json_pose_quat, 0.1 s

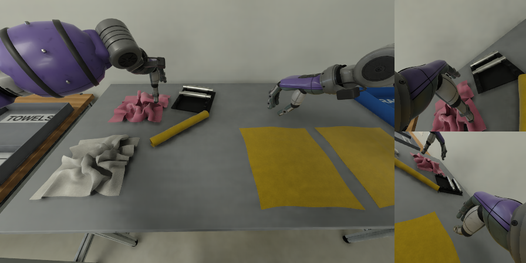R 560 -256 963, 14 10 -99, 81 57 17, 19, tips 15 30 124, 21 64 125, 4 63 125, -13 64 122. L 659 136 978, 17 -2 -99, -98 9 -17, 96, tips 15 12 123, 21 -102 125, 4 -106 125, -13 -107 122. Base. Head 0 46. Camera 188 0 1239, 70 0 -72, 0 -100 0
{"right": {"position": [0.560, -0.256, 0.963], "rotation": [0.040, 0.459, 0.884, 0.075], "gripper": 0.019, "thumb": [0.015, 0.030, 0.124], "index": [0.021, 0.064, 0.125], "middle": [0.004, 0.063, 0.125], "ring": [-0.013, 0.064, 0.122]}, "left": {"position": [0.659, 0.136, 0.978], "rotation": [0.058, -0.673, 0.734, -0.064], "gripper": 0.096, "thumb": [0.015, 0.012, 0.123], "index": [0.021, -0.102, 0.125], "middle": [0.004, -0.106, 0.125], "ring": [-0.013, -0.107, 0.122]}, "base": [0.000, 0.000, 0.000], "head": [0.000, 0.800]}

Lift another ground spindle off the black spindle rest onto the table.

{"right": {"position": [0.559, -0.256, 0.963], "middle": [0.004, 0.064, 0.125]}, "left": {"position": [0.658, 0.136, 0.978], "thumb": [0.016, 0.012, 0.124], "index": [0.021, -0.106, 0.123], "middle": [0.004, -0.107, 0.125]}, "base": [0.044, 0.000, -0.001], "head": [0.000, 0.798]}
